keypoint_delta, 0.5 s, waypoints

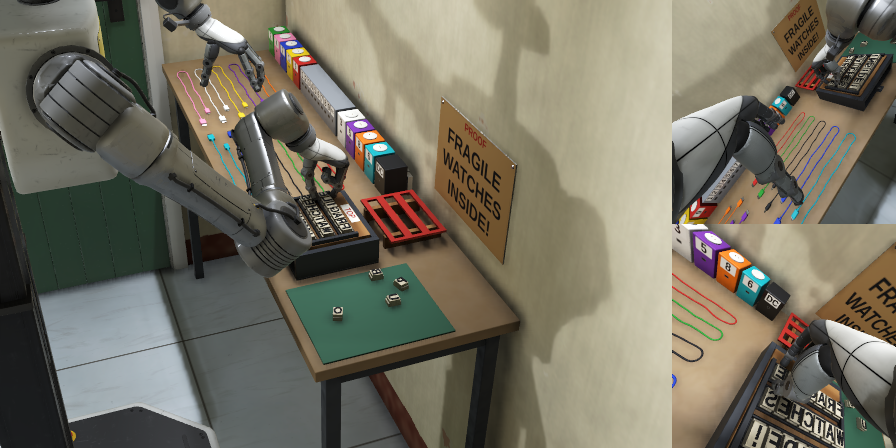R -24 967 1564, -7 100 -3, 94 7 34, 13, tips 15 31 134, 16 73 135, 7 49 68, -11 47 60. L -235 810 1774, 0 100 0, -100 0 8, 104, tips 9 10 133, 25 -112 135, 6 -113 135, -11 -113 131. Base. Camera 1048, 0 56 83, 100 0 0

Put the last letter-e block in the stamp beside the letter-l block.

R501488499496499498505500501t499497500i500499500m500500500r500500500 L500500500500500500500500500 B500500500
